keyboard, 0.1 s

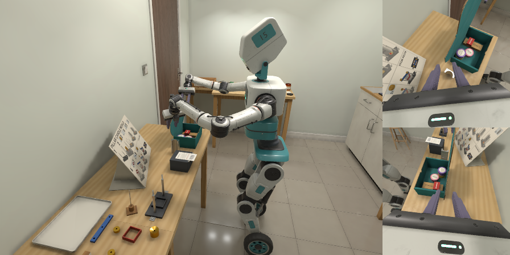R -65 615 1719, -16 71 -69, -97 0 23, 39. L -130 603 1338, -17 81 56, 92 -8 39, 39. Base. Camera 810, 0 42 91, 100 1 0

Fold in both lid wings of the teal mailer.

L> a5 f2 w1 i1 e6 j1
